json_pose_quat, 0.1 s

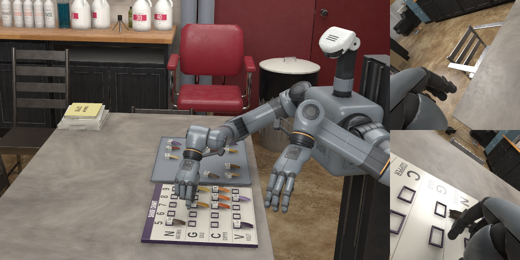R 589 60 807, 2 3 -100, 56 83 4, 23, tips 16 19 123, 26 73 125, 6 44 74, -13 40 66. L 433 442 1004, 0 0 -100, -71 -70 0, 96, tips 17 13 122, 29 -106 123, 6 -107 125, -18 -107 121. Base. Camera 945 1599 1633, -22 -91 -34, -97 22 2
{"right": {"position": [0.589, 0.060, 0.807], "rotation": [0.004, 0.293, 0.956, 0.019], "gripper": 0.023, "thumb": [0.016, 0.019, 0.123], "index": [0.026, 0.073, 0.125], "middle": [0.006, 0.044, 0.074], "ring": [-0.013, 0.040, 0.066]}, "left": {"position": [0.433, 0.442, 1.004], "rotation": [0.001, -0.922, 0.388, 0.001], "gripper": 0.096, "thumb": [0.017, 0.013, 0.122], "index": [0.029, -0.106, 0.123], "middle": [0.006, -0.107, 0.125], "ring": [-0.018, -0.107, 0.121]}, "base": [0.000, 0.000, 0.000]}

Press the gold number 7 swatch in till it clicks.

{"right": {"position": [0.590, 0.060, 0.790], "gripper": 0.022, "thumb": [0.016, 0.020, 0.123]}, "left": {"position": [0.434, 0.442, 1.003], "rotation": [0.000, -0.922, 0.388, 0.001]}}
